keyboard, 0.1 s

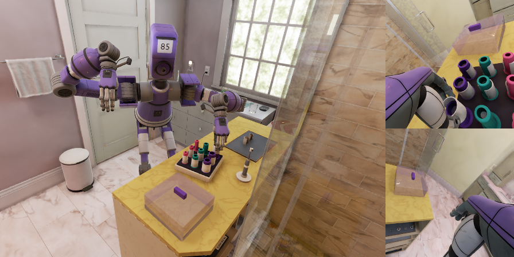R -314 332 807, 0 100 0, 17 0 -99, 96, tips 15 -12 123, 21 106 124, 4 106 125, -13 107 122. L 162 519 826, 0 100 0, -17 0 98, 32, tips 15 -25 124, 24 -71 125, 7 -72 125, -11 -44 55. Base. Camera 621, 4 47 88, 100 -8 0

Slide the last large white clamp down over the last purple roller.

L> f8 x15 thumb 0 2 1 index 0 -1 0 middle -1 -2 1
